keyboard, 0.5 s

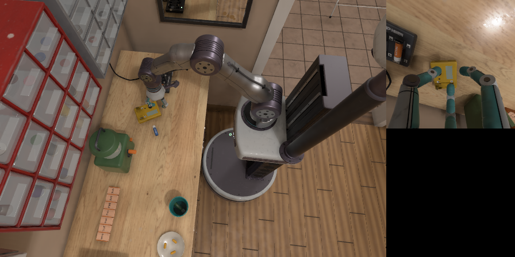R -150 896 480, 1 100 0, -17 0 -99, 36, tips 0 -25 123, 21 12 123, -21 12 123. Camera 996, 0 93 37, 100 0 0

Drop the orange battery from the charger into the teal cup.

> a19 f17 w85 q3 x1
